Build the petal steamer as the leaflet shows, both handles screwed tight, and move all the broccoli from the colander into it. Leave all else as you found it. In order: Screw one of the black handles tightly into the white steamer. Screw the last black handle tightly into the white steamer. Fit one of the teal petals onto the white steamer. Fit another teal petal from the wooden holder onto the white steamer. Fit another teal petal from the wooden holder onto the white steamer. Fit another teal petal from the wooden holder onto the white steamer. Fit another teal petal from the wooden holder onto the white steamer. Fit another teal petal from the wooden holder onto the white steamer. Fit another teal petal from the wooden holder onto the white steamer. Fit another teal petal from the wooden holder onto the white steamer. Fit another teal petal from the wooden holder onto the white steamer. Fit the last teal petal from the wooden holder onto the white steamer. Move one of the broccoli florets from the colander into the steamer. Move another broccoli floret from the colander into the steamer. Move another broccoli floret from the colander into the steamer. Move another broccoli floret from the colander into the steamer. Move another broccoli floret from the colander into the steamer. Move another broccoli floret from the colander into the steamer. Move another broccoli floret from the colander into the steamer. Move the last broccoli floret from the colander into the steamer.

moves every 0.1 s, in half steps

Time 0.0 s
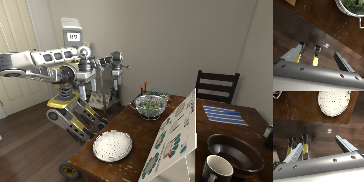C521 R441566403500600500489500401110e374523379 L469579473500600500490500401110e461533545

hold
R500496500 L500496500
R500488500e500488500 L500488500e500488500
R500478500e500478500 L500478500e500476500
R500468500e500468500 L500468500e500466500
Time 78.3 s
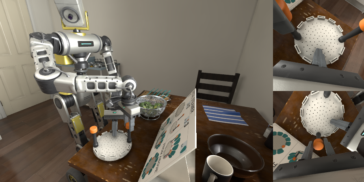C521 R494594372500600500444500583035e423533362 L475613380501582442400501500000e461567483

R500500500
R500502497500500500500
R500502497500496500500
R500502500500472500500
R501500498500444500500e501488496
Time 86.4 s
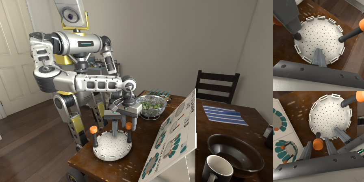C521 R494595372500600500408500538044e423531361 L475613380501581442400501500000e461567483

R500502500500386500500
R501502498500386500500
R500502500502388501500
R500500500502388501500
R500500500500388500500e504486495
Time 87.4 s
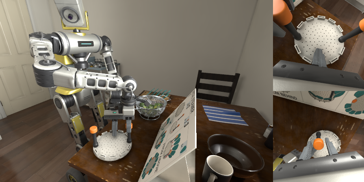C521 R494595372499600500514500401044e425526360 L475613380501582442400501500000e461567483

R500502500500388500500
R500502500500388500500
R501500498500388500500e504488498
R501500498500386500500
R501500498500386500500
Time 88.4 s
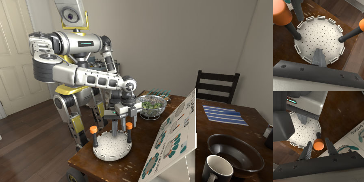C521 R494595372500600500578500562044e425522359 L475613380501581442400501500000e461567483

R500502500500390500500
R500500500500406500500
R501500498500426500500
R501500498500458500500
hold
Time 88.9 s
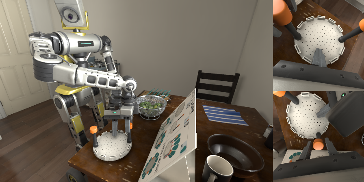C521 R494595372500600500515500599044e426521359 L475613380501581442400501500000e461567483

hold
R500502500500500500460
R500502500500500500460
R500502500500500500464
R500502500
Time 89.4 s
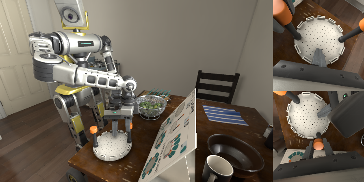C521 R494595372500600500514500599030e426521359 L475613380501582442400501500000e461567483

R500502500500506500500
R500502500500528500500
R500502500500554500500e498496499
R500502500500580500500
R500502500500600500500
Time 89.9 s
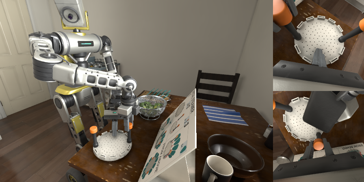C521 R494595372500600500549500587030e426521359 L475613380501581442400501500000e461567483

R500502500500608500500
R500502500500610500500e502504501
R500502500500610500500
R500502500500610500500
R498502499500610500500
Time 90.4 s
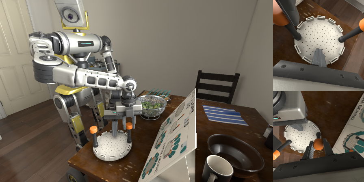C521 R494595372500600500600500504030e425523359 L475613380501582442400501500000e461567483

R498502499500608500500e500504500
R498502499500610500500
R498502499500610500500
R498502499500610500500
R498502499499606502500e499504502
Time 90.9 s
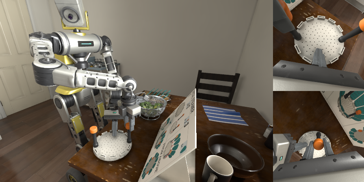C521 R494595372500600500556500417030e424525360 L475613380501581442400501500000e461567483

R498502499500592500500
R499502502500572500500
R504502505503544500500
R504502508503520500500
hold
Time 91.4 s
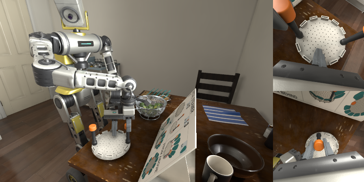C521 R494594371500600499508499400030e424526360 L474613381501582442400501500000e461567483

R502504507
hold
L502508501500500500540
L501486506500500500540
L503458517502500501540
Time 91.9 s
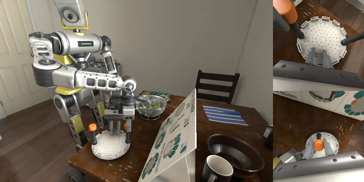C521 R494595371499600499507499400030e424526360 L475613381501582442400501500025e461568484

L516428536500494500537
L531420560498488499500
L548424580498482499500
R502502501500502500500 L560432594498478499500
R501500488500514500500 L566440603497474498500
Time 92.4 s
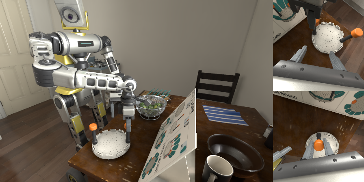C521 R494595372500600499505499400030e424526360 L484593398508581442401501488077e466571497

R501500476498530499500 L566448606497472498500
R498500459497544500500 L567456611497472498500
R494498451497554500500 L567464616498472499500
R490498453497558500500e490494490 L567476618498470499500
R485500457497558500500e488492489 L566484620497470498500
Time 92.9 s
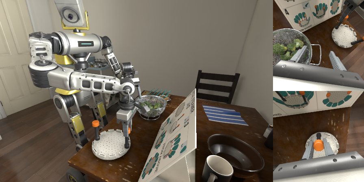C521 R493595362500600500464500407030e422526358 L501582428525579444407502462077e468572519

R481500459497560500500 L565494622497468498500
R478500462499560502500 L562502622497468498500
R473500466499558502500 L559508622497468498500
R471500469499558502500 L557514626497468498500e455480589
R466500472499560502500 L552522625498468496500
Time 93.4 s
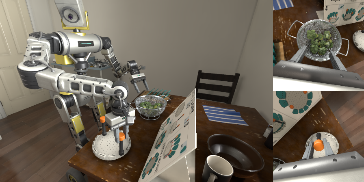C521 R486595352499600500420499440030e416526355 L518582461542577451422502437077e460568545

R462500477499560502500 L550530625498466496500
R461500482499560502500 L547534626495466496500
R461500486500560503500 L542538625497466498500
R460500490500560503500e463494486 L536542623497466498500
R458500494500558503500 L533544618497466498500
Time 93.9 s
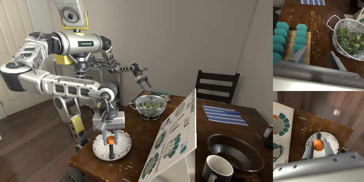C521 R476595348499600500400499493030e406526351 L530591495557574463445501416077e444561561

R457500501500558503500 L524536599497472498500
R458500507502560501500 L517526572500480497500
R460500510502560501500 L510514537
R462500512502558501500 L505506511500496500500
R468500514500548503500
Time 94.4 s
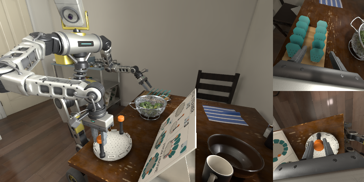C521 R465595349499600501411499546030e395526348 L534597511563572472459500409077e437559563

R476500512502536501500
R487500508502520501500 L498500499
hold
hold
hold
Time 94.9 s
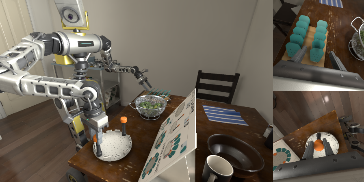C521 R462595351499600501420499561030e391526348 L534597511563573472459500409077e437560563

L506520499
L510540497
L511548495
L510544497500502500500
L506526499
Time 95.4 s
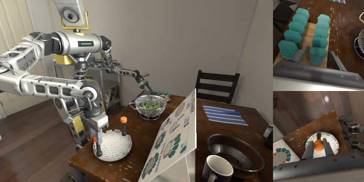C521 R462595351499600501420499561030e391526348 L536607510562573471458500409077e438562560

L502510501
hold
L500500500
L500500500500500500476
hold
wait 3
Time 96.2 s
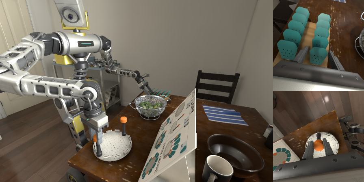C521 R462595351499600501420499560030e391526348 L536608510563572471458500409057e438562560

hold
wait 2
L500498500502500501495
L501486498
L502468497501500498500
L498450489500504497500
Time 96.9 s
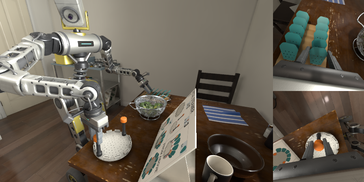C521 R462595351499600501420499560030e391526348 L536603510563572471458501409057e439562561

L492438474500512500500e514488515
L480434443497528500500e529480521
L471438414496544499500e544474525
L464446400496552499500
L465450402496550499500
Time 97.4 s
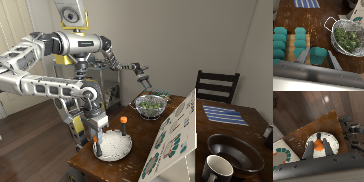C521 R462595351499600501420499560030e391526348 L529587490550571451430499428057e448556566

L471460422497540500500
L479472445497530500500
L488486472497516500500
L495496489
hold
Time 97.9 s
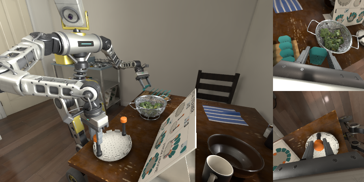C521 R462595351499600501420499560030e391526348 L525582480540570441419498442057e456553567

hold
R500500500502500501528 L502500501
hold
hold
hold
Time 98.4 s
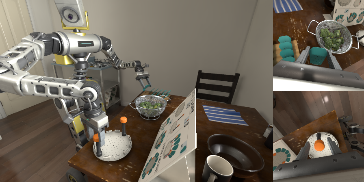C521 R462595351499600501420498560058e392526348 L526582481540570441419498442057e456553567

R500496500 L498498496501502498500
R500476500 L491492476500514500500
R502454501 L482482447498528499500
R507442510501492496500e496474492 L470474416496544499500
R516442522501482491500 L458470395496556499500e571508453
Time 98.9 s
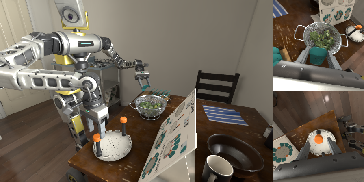C521 R463585353501600502418500557058e391523347 L521578467525569432407498464057e465553564

R531456542502466484500 L453472384496560499500e575518431
R543472563505452476500 L451480380496562499500e571522413
R550478574507444473500 L451488380496564499500e566522400
R549478575506442472500 L450494382494564501500e558520386
R548480577506442472500 L452502383494564501500
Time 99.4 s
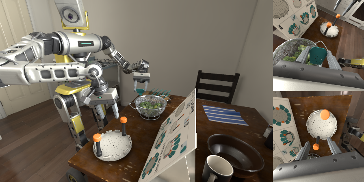C521 R475577370521597511403519514058e393522347 L507574435483566427402498522057e483558540

R548480577506444472500 L454508390494560498500
R548480577508444471500 L465510412497546498500
R545478580508444471500 L475508440498532499500
R544478579506444472500 L487504471498518499500
R541478580506442472500
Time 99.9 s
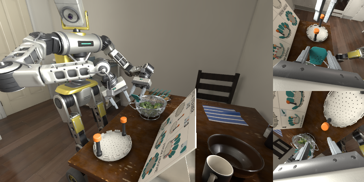C521 R486572389534590529414542471058e400526349 L500576418461565435415500552057e490557516

R541480580506442472500 L500500500
R539482578506444472500e541514518
R539484578506446472500e545514520
R538492577504448474500e547518527
R532514568504464481500e543522529
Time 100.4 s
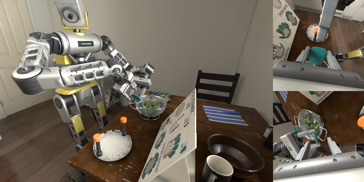C521 R498568413534578553456563436058e412531355 L500576418461565435415500552057e490558516

R527536554503482490500
R522544541
R519536529
R509522514
R502508504
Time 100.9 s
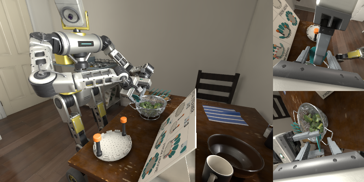C521 R503576421533576555460564435058e419536361 L500576418461565435415500552057e490558516

hold
hold
R500500500500500500460
R500500500500500500460
R500500500500500500460
